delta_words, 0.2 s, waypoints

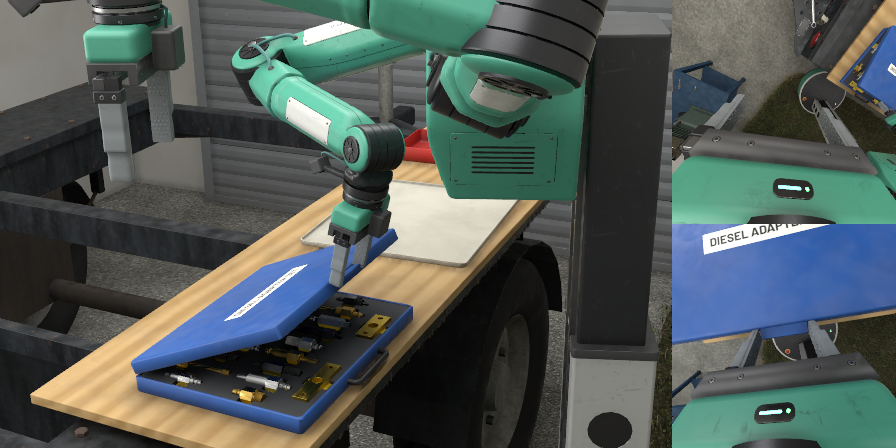R -3 647 1447, -21 97 11, 46 0 89, 70. L -192 277 915, 0 100 0, 15 0 99, 110. Base. Camera 827, -1 37 93, 100 4 0

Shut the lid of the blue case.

R right 16 down 43 near 6 tipnear 1 tipright 2 close 10 L away 1 tipaway 0 B500500500
